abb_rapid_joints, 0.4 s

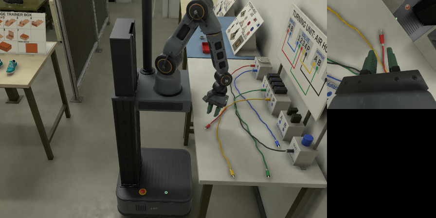R joints 23 18 142 -35 28 134, 290 -151 935, -15 -23 -96, -83 56 0, 28. Torso joints 568. Base. Camera 38 -1249 1843, 0 77 -63, 100 2 3
MoveAbsJ [22.8,17.8,142.0,-35.0,27.7,133.6], vmax, fine, tool0;
g_MoveTo 28.1;
Set_torso [568.0];
Set_base [0.0,0.0,0.0];

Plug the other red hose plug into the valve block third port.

MoveAbsJ [23.2,21.4,141.5,-37.4,25.7,139.1], vmax, fine, tool0;
